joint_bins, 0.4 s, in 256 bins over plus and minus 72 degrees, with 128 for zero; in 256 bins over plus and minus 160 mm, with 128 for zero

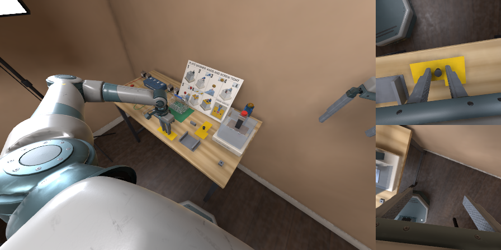R joints 83 45 -62 90 -95 113 -137, 648 -335 315, 0 0 -100, 0 -100 0, 128. L joints 68 66 -92 116 72 -74 -139, 477 382 25, -1 0 -100, 20 98 0, 36. Torso joints 732. Base. Head 28 51. Camera 123 37 672, 55 30 -78, 47 -88 0

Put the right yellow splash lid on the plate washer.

128 128 128 128 128 128 128 255 128 128 128 128 127 128 129 1 128 128 128 128 128 128
